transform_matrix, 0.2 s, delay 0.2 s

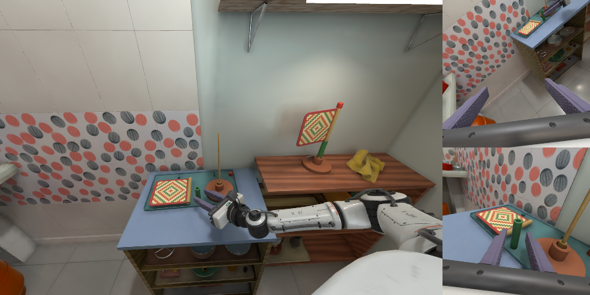R 557 -218 718, 92 24 -31, 26 -97 0, 43. L 357 485 901, 62 -54 -57, -78 -54 -33, 128. Head -32 33. Camera 145 -48 1231, 71 -45 -54, -54 -84 0
right matrix: 0.298 0.257 0.920 0.557 0.079 -0.966 0.244 -0.218 0.951 0.000 -0.308 0.718; gripper: 0.043
left matrix: 0.124 -0.775 0.620 0.357 -0.648 -0.536 -0.541 0.485 0.752 -0.334 -0.569 0.901; gripper: 0.128
head: -0.566 0.571

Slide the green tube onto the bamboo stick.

right matrix: 0.299 0.256 0.919 0.582 0.080 -0.967 0.244 -0.211 0.951 0.001 -0.309 0.714
left matrix: 0.125 -0.774 0.620 0.357 -0.647 -0.537 -0.540 0.485 0.752 -0.334 -0.569 0.901
